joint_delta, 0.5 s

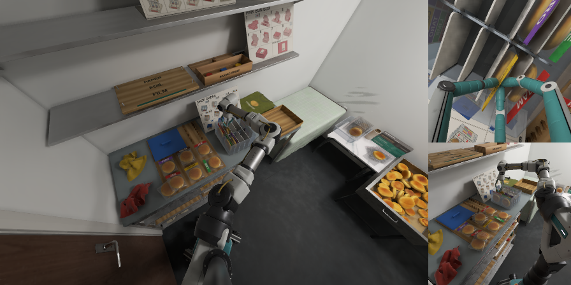R joints 66 113 -79 88 98 -74 -72, 210 -832 131, 6 -6 -100, 68 73 0, 3, tips 0 -9 199, 7 4 198, -6 4 199. Torso joints 390. Base. Head -68 56. Camera 15 -80 1053, 21 -51 -84, -93 -37 0

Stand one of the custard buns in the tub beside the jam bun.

R502503521498502478473497t500502499i499499499m501499499 B500500500 E501500
